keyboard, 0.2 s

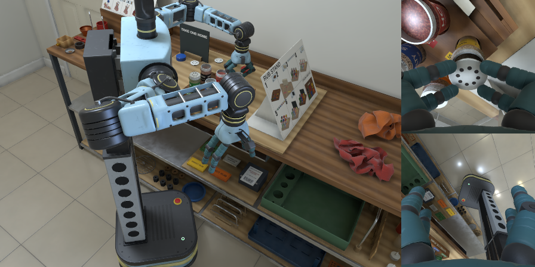R 92 653 624, 0 100 0, -88 0 -47, 112, tips 19 -66 131, 19 66 131, -19 66 131, -19 -66 131. L 192 813 1289, 0 100 0, 99 0 13, 25, tips 19 21 109, 19 -21 109, -19 -20 109, -19 20 109. Base. Camera 966, 1 67 74, 100 -2 0

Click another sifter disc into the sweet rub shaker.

L> x14
